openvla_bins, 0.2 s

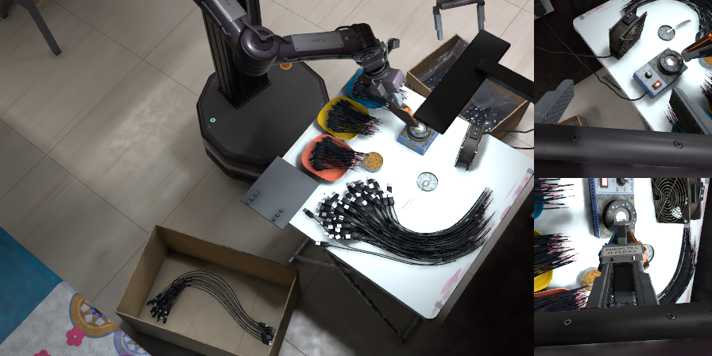R 359 -219 1827, 47 52 71, 72 24 -65, 21. L 554 -419 1857, 18 92 34, -98 21 -3, 110. Base. Camera 1794, -7 -44 -89

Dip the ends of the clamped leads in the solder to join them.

124 121 121 128 128 128 0 128 128 128 128 128 128 255 128 128 128
